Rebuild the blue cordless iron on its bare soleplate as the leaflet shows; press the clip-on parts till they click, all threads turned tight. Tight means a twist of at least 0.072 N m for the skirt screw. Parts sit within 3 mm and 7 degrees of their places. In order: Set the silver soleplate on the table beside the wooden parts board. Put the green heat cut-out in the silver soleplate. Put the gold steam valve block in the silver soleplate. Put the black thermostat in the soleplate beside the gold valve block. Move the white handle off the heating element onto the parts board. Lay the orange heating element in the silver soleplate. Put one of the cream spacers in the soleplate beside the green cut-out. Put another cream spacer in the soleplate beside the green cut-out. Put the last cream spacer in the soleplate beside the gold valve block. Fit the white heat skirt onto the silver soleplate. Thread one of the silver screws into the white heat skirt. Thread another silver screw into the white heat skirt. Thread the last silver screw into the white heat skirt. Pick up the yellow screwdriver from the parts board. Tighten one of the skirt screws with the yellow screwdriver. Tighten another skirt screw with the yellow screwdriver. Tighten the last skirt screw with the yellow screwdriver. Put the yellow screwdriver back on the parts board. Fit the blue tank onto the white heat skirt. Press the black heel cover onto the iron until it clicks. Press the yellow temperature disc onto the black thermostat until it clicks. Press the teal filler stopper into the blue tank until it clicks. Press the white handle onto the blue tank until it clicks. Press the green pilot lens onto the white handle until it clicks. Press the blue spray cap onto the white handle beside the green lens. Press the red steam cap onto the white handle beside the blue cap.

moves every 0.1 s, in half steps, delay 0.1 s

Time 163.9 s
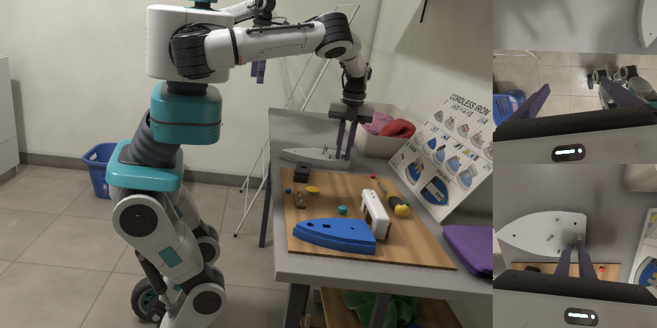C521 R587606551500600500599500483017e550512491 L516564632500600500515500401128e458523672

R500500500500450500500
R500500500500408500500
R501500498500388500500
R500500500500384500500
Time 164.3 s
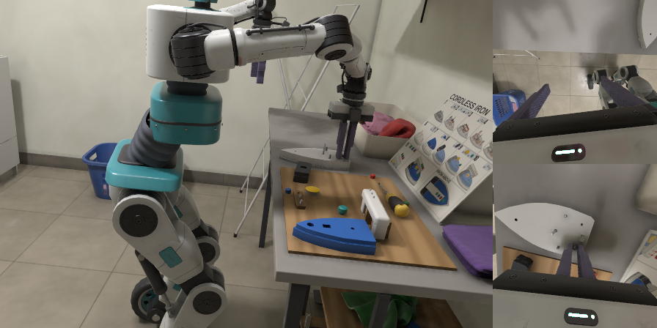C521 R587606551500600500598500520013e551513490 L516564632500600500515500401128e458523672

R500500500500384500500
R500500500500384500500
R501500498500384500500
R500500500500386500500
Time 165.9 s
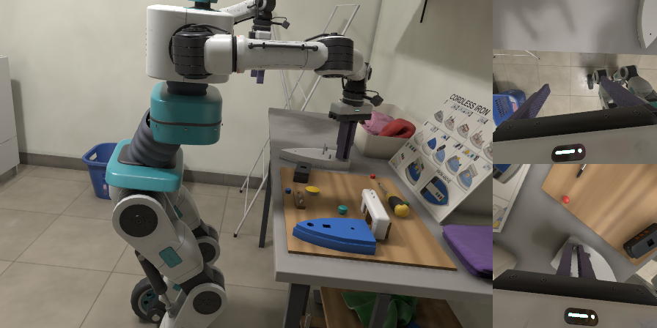C521 R587605551500600500417500445013e553523486 L516564632500600500515500401128e458523672

R500500500499386502500
R500502500500384500500
R500500500500384500500
R500500500500384500500e500498503
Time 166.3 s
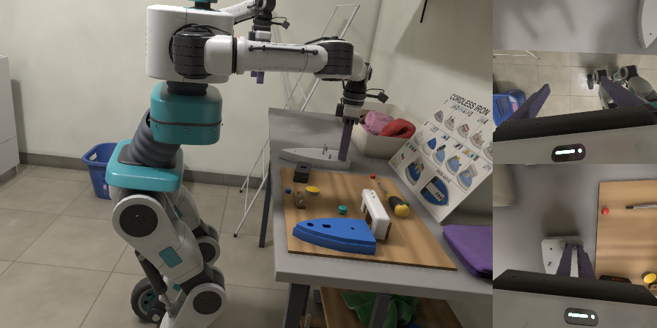C521 R587606551500600500489500401013e553525485 L516564632500600500515500401128e458523672

R500500500500384500500
R500500500500392500500
R500500500500432500500
hold
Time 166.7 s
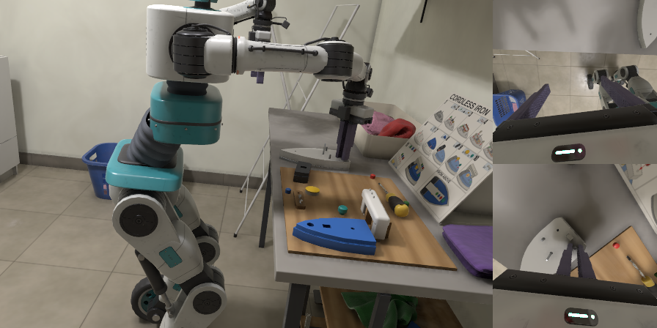C521 R587605551500600500568500427013e553525485 L516564632500600500515500401128e458523672

hold
hold
R500500500500500500487
hold
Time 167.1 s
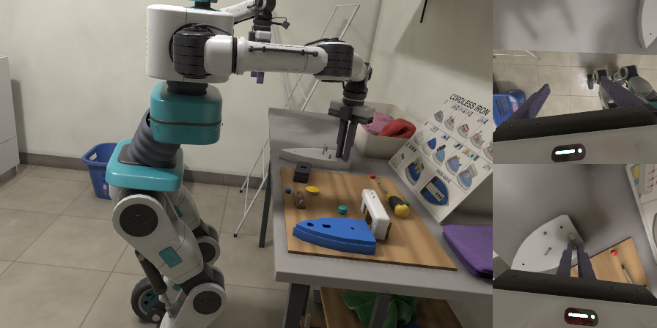C521 R587605551500600500575500434013e553526485 L516564632500600500515500401128e458523672

hold
hold
R500500500500526500500
R500500500500574500500
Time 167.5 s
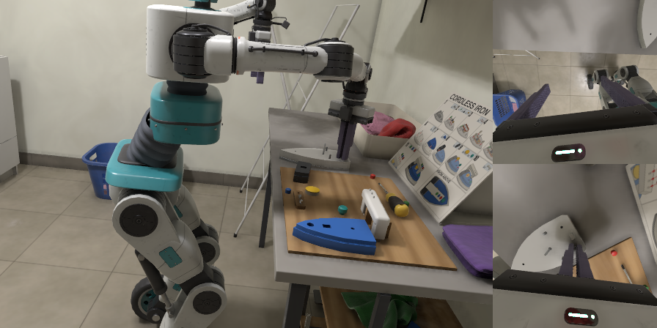C521 R587605551500600500576500435007e553526485 L516564632500600500515500401128e458523672

R500500500500606500500
R500500500500614500500
R500500500500616500500
R500500500500616500500
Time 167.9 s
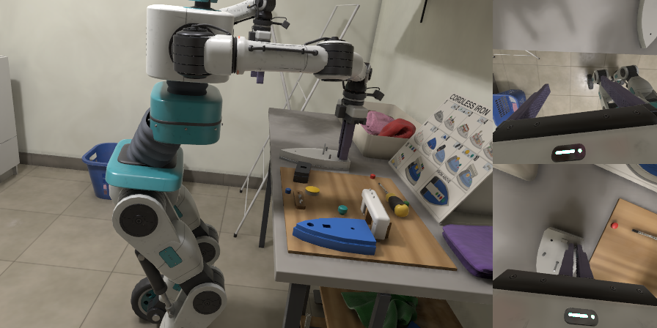C521 R587605551500600500505500400007e553525485 L516564632500600500515500401128e458523672

R500500500500616500500e499488502
R500500500500616500500
R500500500500616500500
R500500500500616500500
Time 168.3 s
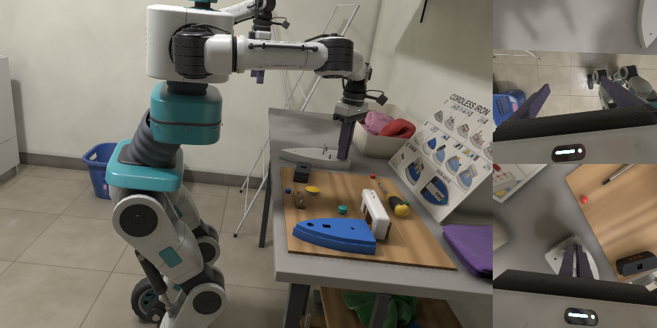C521 R587606551500600500426500433007e553523486 L516564632500600500515500401128e458523672

R500500500500616500500
R500502500500616500500
R500502500500616500500
R500502500500616500500
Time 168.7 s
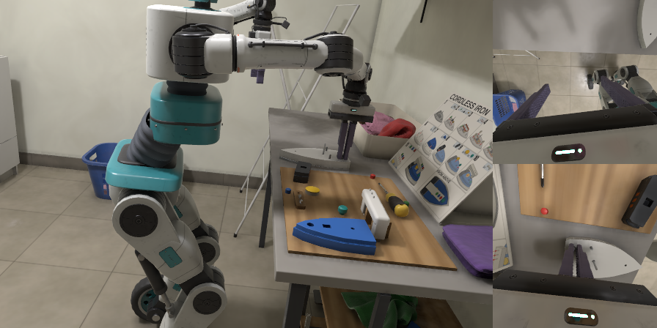C521 R587606551500600500400500503007e553522486 L516564632500600500515500401128e458523672

R500502500500616500500e499488507
R500502500500616500500
R500502500500616500500
R500502500500616500500
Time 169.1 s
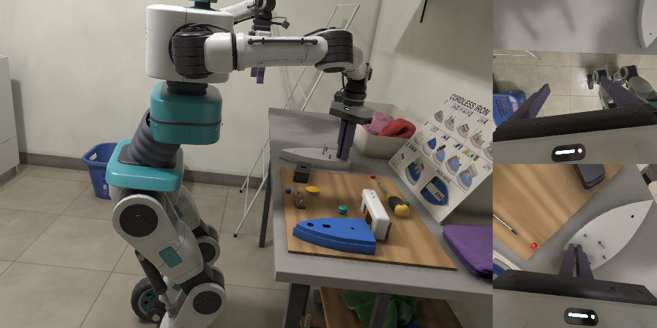C521 R587606551500600500448500586007e552520487 L516564632500600500515500401128e458523672

R500502500500616500500
R500502500500614500500
R500502500500614500500e497482510
R500502500500616500500
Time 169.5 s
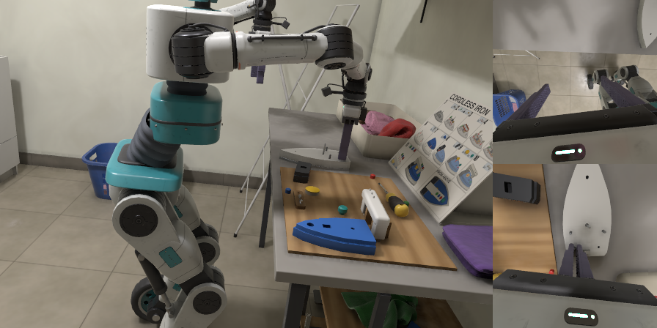C521 R587606551500600500533500595007e552518487 L516564632500600500515500401128e458523672

R500502500499616502500
R500502500499616502500
R500502500500616500500
R500502500500616500500
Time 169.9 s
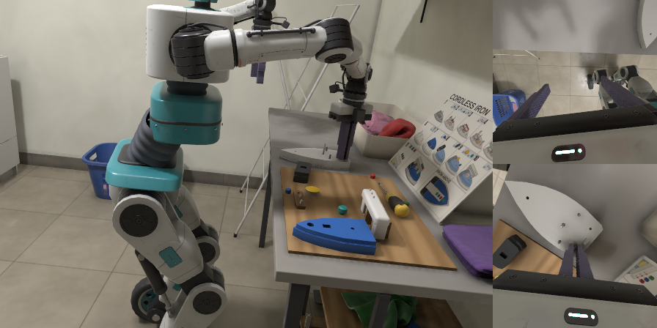C521 R587606551500600500594500535007e551514489 L516564632500600500515500401128e458523672

R500502500500590500500
R500502500500544500500
hold
hold
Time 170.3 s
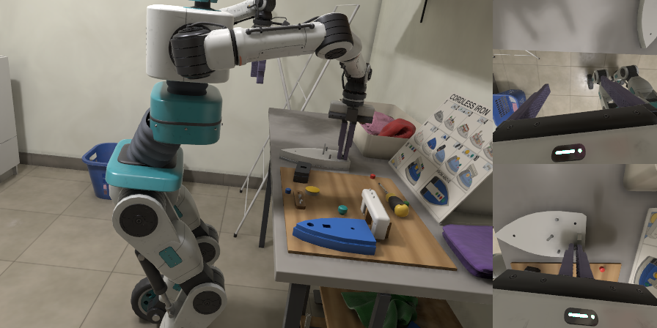C521 R587606551500600500599500483007e551512490 L516564632500600500515500401128e458523672

R500502500499498502510
R500502500499498502506
hold
hold
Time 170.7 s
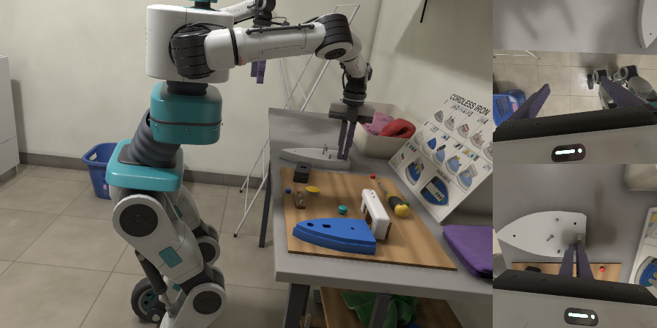C521 R587606551500600500599500483007e551513491 L516564632500600500515500401128e458523672

hold
hold
R500498500500492500500
R500498500500456500500
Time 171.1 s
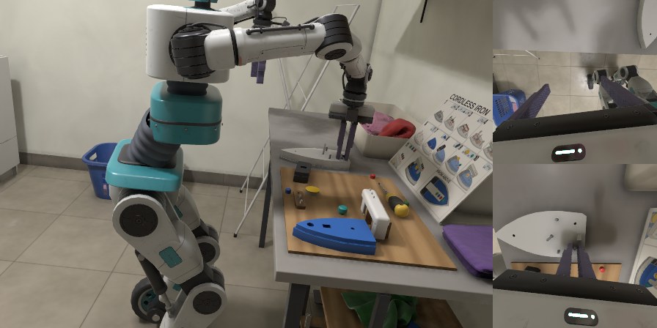C521 R587606551500600500599500483013e551513491 L516564632500600500515500401128e458523672

R500500500500416500500
R500500500500396500500
R501500498501394498500
R500500500500394500500
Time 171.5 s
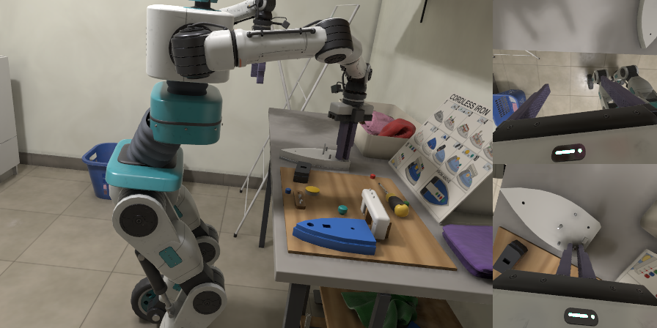C521 R587606551500600499593500536013e551515490 L516564632500600500515500401128e458523672

R500500500500394500500
R502500501500394500500
R500500500500392500500
R500500500500392500500
